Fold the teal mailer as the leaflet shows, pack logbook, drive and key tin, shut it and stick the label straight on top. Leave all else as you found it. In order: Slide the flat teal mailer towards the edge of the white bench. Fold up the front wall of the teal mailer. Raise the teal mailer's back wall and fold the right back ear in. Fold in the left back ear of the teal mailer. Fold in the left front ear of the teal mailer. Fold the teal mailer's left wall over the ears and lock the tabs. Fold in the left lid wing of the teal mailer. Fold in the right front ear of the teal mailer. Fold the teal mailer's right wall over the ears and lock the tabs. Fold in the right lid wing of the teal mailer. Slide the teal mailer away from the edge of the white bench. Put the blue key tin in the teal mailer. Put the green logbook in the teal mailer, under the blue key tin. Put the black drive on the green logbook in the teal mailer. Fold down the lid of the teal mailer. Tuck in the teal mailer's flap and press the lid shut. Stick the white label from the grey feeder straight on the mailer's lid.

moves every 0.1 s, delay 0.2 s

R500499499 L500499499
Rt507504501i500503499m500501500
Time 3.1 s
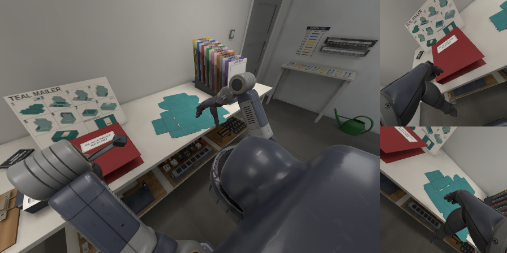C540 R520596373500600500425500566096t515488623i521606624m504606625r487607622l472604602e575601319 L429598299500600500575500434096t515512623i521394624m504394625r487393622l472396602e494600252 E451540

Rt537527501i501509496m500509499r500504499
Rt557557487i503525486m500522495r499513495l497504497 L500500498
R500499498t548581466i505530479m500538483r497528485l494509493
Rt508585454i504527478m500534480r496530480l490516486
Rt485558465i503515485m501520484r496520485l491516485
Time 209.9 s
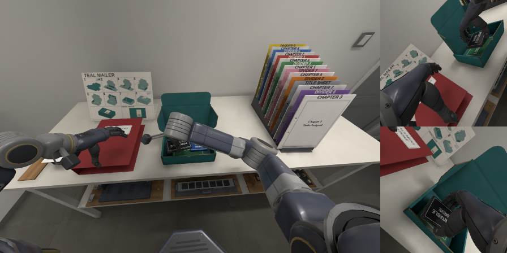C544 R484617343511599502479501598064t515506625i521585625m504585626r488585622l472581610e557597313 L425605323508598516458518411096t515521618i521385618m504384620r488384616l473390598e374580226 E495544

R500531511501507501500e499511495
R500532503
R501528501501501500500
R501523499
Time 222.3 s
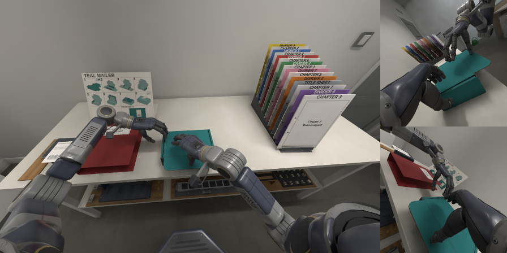C544 R491617328469589532438455564096t515487623i521606624m504606625r488607622l472604603e575633263 L462619356545589498411545491055t515489624i521418625m504418625r488417622l473415609e399597286 E495544

R501502499 L518510540505501506500
R501502499501500501500t500501500 L533524525502500507500
R500503499 L543528514501500506500e533497518
R500504499501500501500 L548523508501500505500e530499514
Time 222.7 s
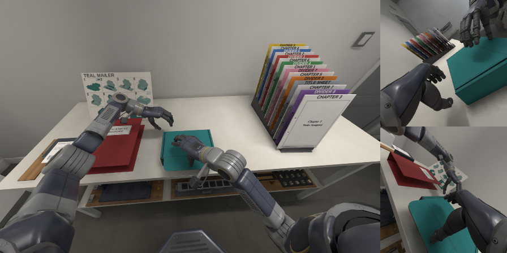C544 R492618328468589533438454564096t516488623i521606624m504606625r488607622l472604603e575633261 L470624374538592501408538495056t515489624i521418625m504418625r488417622l473415609e414589301 E495544

R500504500501500501500 L550516503e528502510
R500505500502500501500 L549512499e526505507
R501509500504500503500t500501500e502502479 L533506495
R501512501506500506500e514499476 L513502490
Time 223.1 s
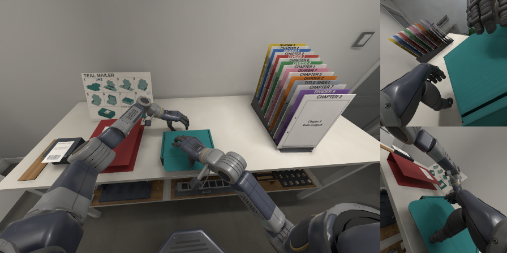C544 R492620328467588534439453563096t515488623i521606624m504606625r488607622l472604603e574634257 L491632377534594502406534495056t515489624i521418625m504418625r488417622l473415609e427589306 E495544

R501515503508500508500e527492477 L501499490
R502519503510500510500 L499499494
R504523501510500510500t501501500
R504525501507500508500t500502500e524487485
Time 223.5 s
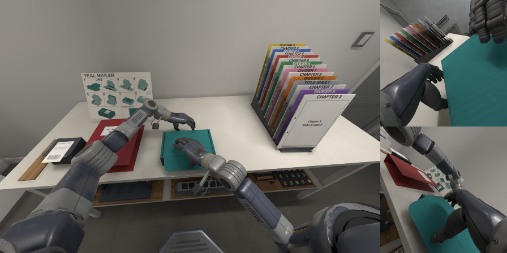C544 R492624329459580543444440558096t515488623i521606624m504606625r488607622l472604603e583631247 L495632374534594502406534495056t515489624i521418625m504418625r488417622l473415609e425592304 E495544

R502523502505500505500t498503500e515491492
R500515501t497503500e507496497
Rt495503501e503499500
R500500500
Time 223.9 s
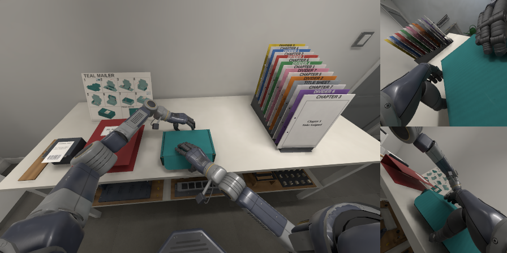C544 R493632329453574549449432553096t518490623i521606624m504606625r488607622l472604603e590628242 L495632374534594502406534495056t515489624i520417625m504418625r488417622l473415609e424592304 E495544

Rt496503501
Rt496504500 Li501501500
Rt495504500 Li502501500
hold
R501498505502500501500
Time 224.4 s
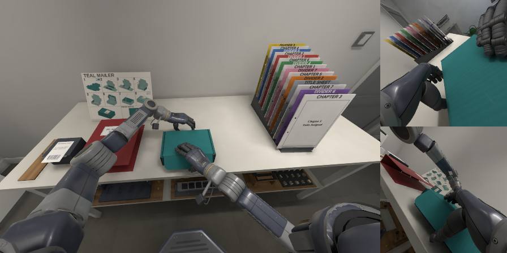C544 R493632329453573549450432553096t516490622i521606624m504606625r488607622l472604603e590628242 L495632374534594502406534495056t515489624i520418625m504418625r488417622l473415609e424592304 E495544

R501495509
R500489508501499501500
R500482506t495504501i500498501m500498500r500498500l499500500
R500479505
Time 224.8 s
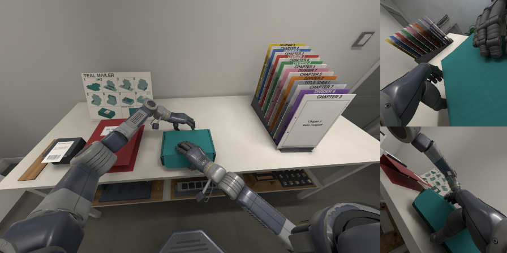C544 R493630331452572549450431553096t516490622i521606624m504606625r488607622l472604603e590628245 L495632374534594502406534495056t515489624i521418625m504418625r488417622l473415609e424591304 E495544

R500479505500500499500t495506502i500497501m500496500r500496500l500499501
R500480506498500497500t495506501e494502519
R500480507497500495500
R498481508496500494500
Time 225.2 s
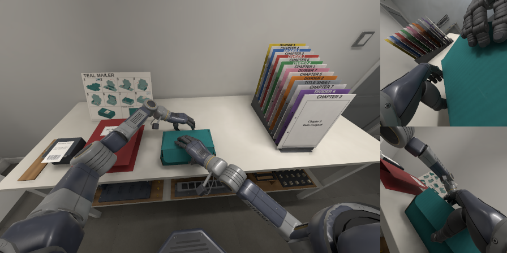C544 R493621334453574548449433554096t515492623i521603625m504603625r488603622l472602604e589628251 L494632374534594502406534495056t515489624i521418625m504418625r488417622l473415609e424591304 E495544

R498484510494500494500
R497490514494499494500
R497496519496499495500
R498498514498500497500t497502501
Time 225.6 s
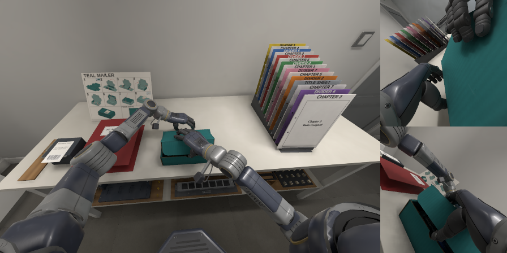C544 R492616338460582541443443559094t514494623i521602625m504602625r488603622l472602604e586627266 L495632374534594502406534495056t515489624i521418625m504418625r488417622l473415609e424592304 E495544

R499499506t498503501 L500500497
R500499501
Rt499503500
Rt500503500
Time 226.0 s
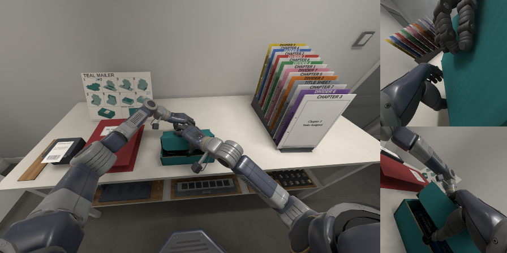C544 R492616342462584539442446561094t513494624i521602625m504602625r488603622l472602604e586625272 L495632374534594502406534495056t515489624i521418625m504418625r488417622l473415609e424592304 E495544

R500500500500500500500t500504501i500498500m500498500r500498500l500498501
R499502500496500496500t500503502
R498504501492500492500t500505502i500497500m500497500r500498500l500500501
R497506502491499491500t500503501i500499500m501500500r500498500l500501499
R496508502490499490500t500509501i500493502m500499500r500495500l500496502
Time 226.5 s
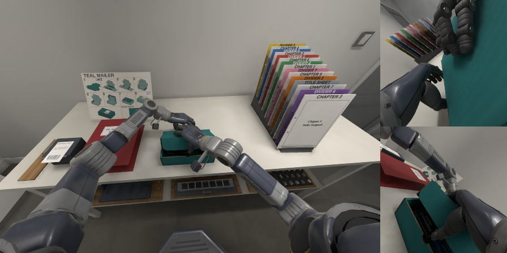C544 R492617342467588534439453564093t515493625i521603625m504600625r488601622l472601604e585622277 L494632374534594502406534495056t515489624i521418625m504418625r488417622l473415609e424592304 E495544

R497508498489500489500t498509501i501491503
R497507494489500489500t497508501i501489503m500498500
R498507491489499489500t496505500
R498506488489499489500t497503500i501495501
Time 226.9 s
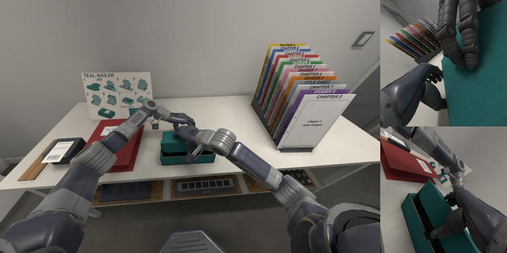C544 R491620341480596521434471569088t517497625i521602625m504599625r488596622l472596607e584615289 L495632374534594502406534495056t515489624i521418625m504418625r488417622l473415609e424592304 E495544

R497505486489500489500t499501500i501499500
R497505484489499489500t500500501i500502500m500500501r500501500
R498508481492499492500m500501500e493490513
R500510480495500495500t501499500i500501500m500499500
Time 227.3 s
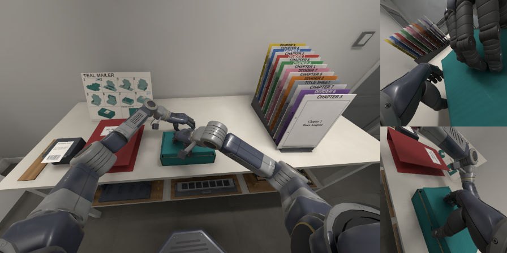C544 R491622335495600505431493572089t516497625i521602625m504601625r488596622l472596607e580609298 L495632373534594502406534495056t515489624i522418625m504418625r488417622l473415609e424592303 E495544

R501507485i500498500
hold
Rm501496501
Rm502495501
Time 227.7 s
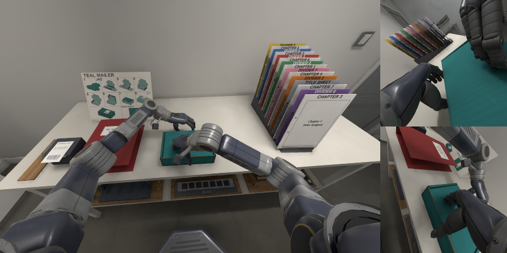C544 R491624329499600501431498572091t517497625i521601625m503604624r488597622l472596607e579608299 L495632374534594502406534495056t515489624i522418625m504418625r488417622l473415609e424592304 E495544

L498498499
R500499499m502494502 L488483504
R500495499 L474466510500499500500t500496500i500504500m500504500r500503500l500503500
R500492499m501494501 L462465506500495500500t500488501i499512500m500512500r500512500l500511500
R500490499t500499500m499500500r500504500l500504498 L456475498500489499500t500488501i499512500m500512500r500512500l500511500e462496485
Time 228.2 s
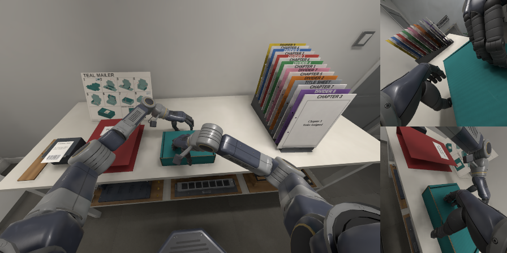C544 R491624329499600501431499572089t517496625i521601625m505599626r488597622l472596607e579608300 L489625376534594502406534495054t515488624i522419625m504419625r488418622l473416609e422588304 E495544

R499489499t499498499m499503499l500505498 L451484492500484499500t500498500i499501500m500501500r500507500l500506500e452505472
R499489499t499498499i500499500 L448488487501481499500t501489498i500505499m500503499r500504500l500504500e452511464
R500490499 L447490485501480499500t500499500i500501500m500501500e456513459
R500490500t499498500 L447491485500480498500t501490498i500507499m500505499e463510459
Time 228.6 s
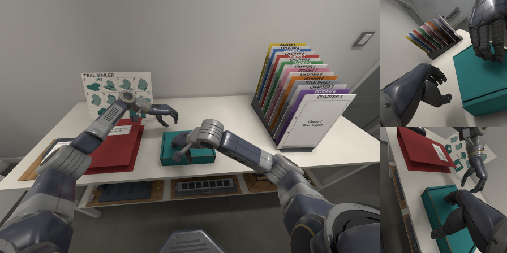C544 R491620329499600500431499572090t516495625i521601625m504600625r488600622l472600605e578606302 L468617374533594510410535474035t515477624i521428625m504427625r488429622l473427609e403590293 E495544

R501490500 L448491485500480498500t499501500i500501500m500502500e469509459
R501490499 L448491486501480499500t500495499i500503500e473506459
R500490499 L448491486501480499500t499504501i500499501e477504460
R500491499 L451491487500481499500t500503501e482502464
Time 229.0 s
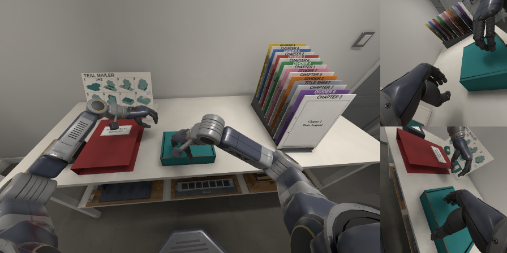C544 R491615329499600500431499572092t515493625i521600625m504600625r488600622l472601604e578603304 L444613368531593522423538448025t515472623i521433625m504431625r488431622l473429609e388594274 E495544

R501494499 L469494491500488500500i500499500
L490498496500496500500
hold
hold
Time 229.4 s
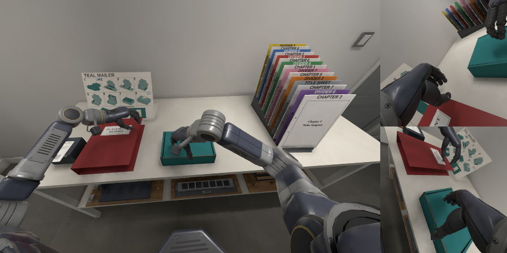C544 R491613329499600500431499572092t515493625i521600625m504600625r488600622l472601604e577602306 L430611365527592527435539435028t515474624i521432625m504431625r488431622l473429609e383595264 E495544

hold
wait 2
R501499499 L501498499
hold
hold
